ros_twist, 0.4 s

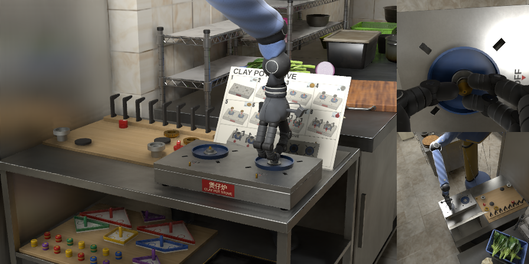R 315 -1054 874, -1 0 -100, -83 56 1, 7, tips 0 -17 158, 15 15 160, -15 10 159. Base. Camera -1323 -909 1450, 96 4 -29, 4 -100 -2

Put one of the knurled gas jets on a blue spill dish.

twist: {linear: {x: 0.001, y: -0.006, z: 0.000}, angular: {x: -0.01, y: 0.01, z: -1.82}}
gripper: {position: 0.000}
thumb: {thumb_x: 0.000, thumb_y: 0.000, thumb_z: 0.000}
index: {index_x: 0.000, index_y: 0.000, index_z: 0.000}
middle: {middle_x: 0.000, middle_y: 0.000, middle_z: 0.000}
cmd_vel: {linear: {x: 0.000, y: 0.000}, angular: {z: 0.000}}
